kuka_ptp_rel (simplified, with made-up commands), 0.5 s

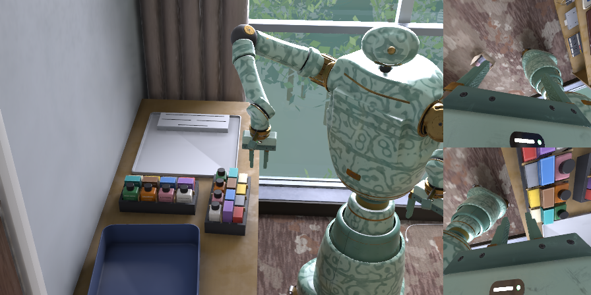R joints -48 140 44 121 123 -70 43, 413 -207 180, 0 0 -100, 68 -73 0, 34. L joints 37 99 -28 143 128 -102 80, 284 358 217, 0 0 -100, 0 -100 0, 110. Torso joints 325. Base. Camera 1547 914 1352, -54 -62 -57, -76 65 0

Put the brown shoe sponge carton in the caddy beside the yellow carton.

END
